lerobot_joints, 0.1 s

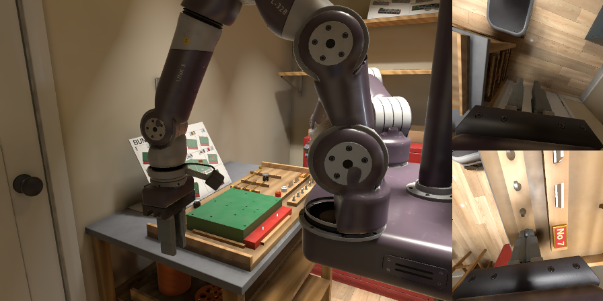R joints 57 62 13 62 0 44 34, 343 -619 52, 0 0 -100, 100 -1 0, 5. L joints 17 11 23 121 0 25 -11, 340 273 179, -1 0 -100, -11 99 0, 20. Torso joints 762. Base. Camera -47 684 494, 52 -82 -24, -84 -54 -3
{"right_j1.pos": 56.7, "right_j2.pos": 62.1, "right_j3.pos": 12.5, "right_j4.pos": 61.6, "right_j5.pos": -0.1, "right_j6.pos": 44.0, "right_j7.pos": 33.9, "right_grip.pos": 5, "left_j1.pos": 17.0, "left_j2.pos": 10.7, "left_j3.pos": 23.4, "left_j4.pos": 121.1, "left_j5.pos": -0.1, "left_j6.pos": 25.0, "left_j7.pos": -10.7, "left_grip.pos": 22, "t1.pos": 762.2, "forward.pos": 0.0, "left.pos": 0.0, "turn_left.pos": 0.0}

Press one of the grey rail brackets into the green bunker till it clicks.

{"right_j1.pos": 56.7, "right_j2.pos": 61.1, "right_j3.pos": 12.4, "right_j4.pos": 62.2, "right_j5.pos": -0.1, "right_j6.pos": 44.5, "right_j7.pos": 33.9, "right_grip.pos": 0, "left_j1.pos": 17.0, "left_j2.pos": 10.7, "left_j3.pos": 23.4, "left_j4.pos": 121.2, "left_j5.pos": -0.1, "left_j6.pos": 25.0, "left_j7.pos": -10.7, "left_grip.pos": 22, "t1.pos": 762.2, "forward.pos": 0.0, "left.pos": 0.1, "turn_left.pos": 0.0}
